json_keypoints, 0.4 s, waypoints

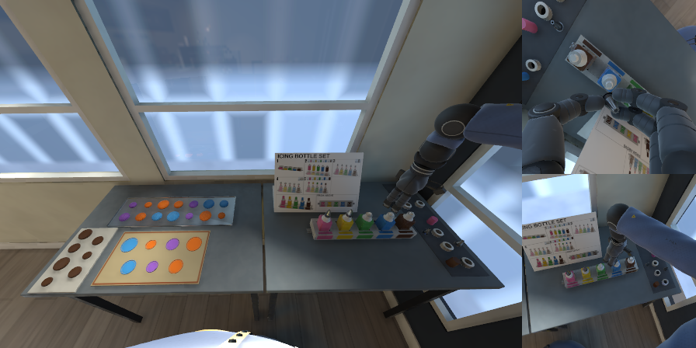R 689 -407 967, 0 -1 -100, -76 65 -1, 10, tips 0 -18 159, 15 14 159, -15 14 160. Base. Camera 138 12 1527, 73 17 -66, 23 -97 -1
{"arm": {"points": [689.2, -405.3, 1086.6, 700.5, -416.5, 966.7, 677.9, -397.1, 966.5], "thumb": [0.0, -18.3, 158.9], "index": [15.2, 13.9, 159.5], "middle": [-15.2, 14.1, 159.6]}, "base": [0.0, 0.0, 0.000]}

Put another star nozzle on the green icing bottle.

{"arm": {"points": [664.3, -335.5, 1065.6, 673.4, -344.3, 945.6, 653.9, -327.5, 945.6], "thumb": [0.0, -15.8, 157.6], "index": [15.2, 12.4, 158.8], "middle": [-15.2, 13.0, 159.6]}, "base": [0.2, 0.0, 0.000]}
